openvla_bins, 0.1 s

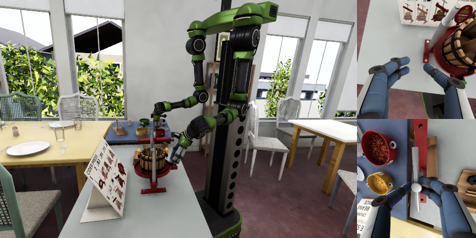R -197 72 1509, -15 85 50, 34 52 -79, 11, tips 0 -16 144, 12 13 146, -12 12 146. L -28 206 916, -51 86 7, -22 -22 95, 27, tips 0 23 145, 12 -22 147, -12 -21 146. Base. Camera 1386, 5 -96 -27

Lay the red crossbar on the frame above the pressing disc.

128 126 127 128 128 128 0 128 128 128 128 128 128 128 128 128 128 128 128 128 128 128 56 128 128 128 128 128 128 128 128 128 128 128 128
